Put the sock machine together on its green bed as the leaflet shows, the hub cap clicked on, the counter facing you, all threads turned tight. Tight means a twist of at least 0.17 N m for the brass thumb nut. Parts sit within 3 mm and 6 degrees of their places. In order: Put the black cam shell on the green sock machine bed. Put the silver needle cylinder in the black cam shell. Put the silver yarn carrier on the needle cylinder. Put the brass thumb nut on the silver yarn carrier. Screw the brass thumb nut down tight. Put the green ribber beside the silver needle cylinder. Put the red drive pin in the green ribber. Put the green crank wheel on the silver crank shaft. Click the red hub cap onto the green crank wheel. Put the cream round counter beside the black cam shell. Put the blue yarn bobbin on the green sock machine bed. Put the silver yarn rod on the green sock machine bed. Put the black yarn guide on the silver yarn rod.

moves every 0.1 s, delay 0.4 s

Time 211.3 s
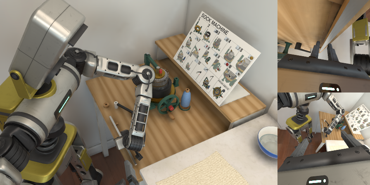C544 R482649332488548587578451538110e421647279 L480761444469570564410500457026e506684469

hold
hold
hold
L501489499499499499500
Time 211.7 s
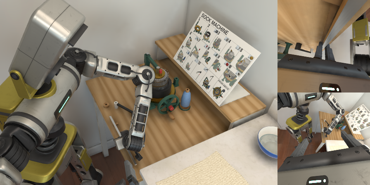C544 R482649332488548587578451538110e421647279 L480761444470570564409500458009e506684469

L503477497497499499500
L512469489492499498500
L520465481487498498500
L528462476484497497500
L533460476482497496500
L538461480481497495500e499470521
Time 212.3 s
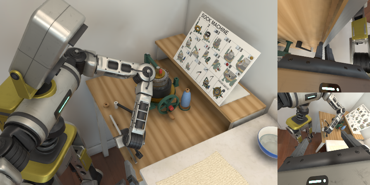C544 R482649332488548587578451538110e421647279 L481756443470572562410500457009e507681471

L543463485482497495500
L546465490482497495500
L548467495482498495500
L550469501482498495500
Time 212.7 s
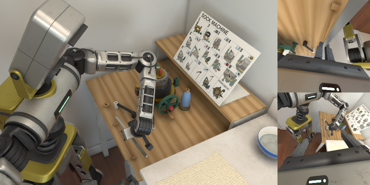C544 R482649331488548587578451538110e421647279 L492740433472586542411493455009e509670479

L551471507482497495500
L551473512482497495500
L549475516482497495500
L545477520482496495500e488497519
